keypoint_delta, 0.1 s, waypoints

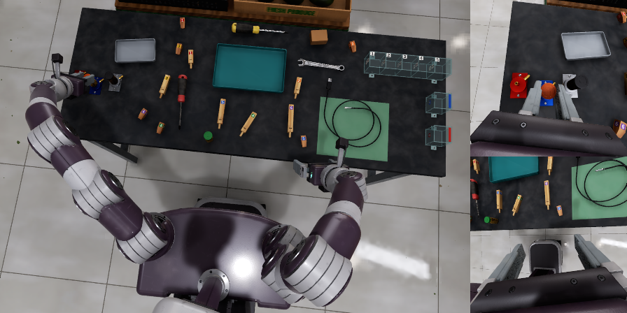R 211 976 149, -17 91 38, 99 16 4, 94. L -537 1117 480, 16 81 57, 97 0 -26, 29. Base. Camera 1201, -2 98 18, 100 2 0

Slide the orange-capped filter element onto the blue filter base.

R500500500500500500500500500 L499504500495500502509500498 B500500500
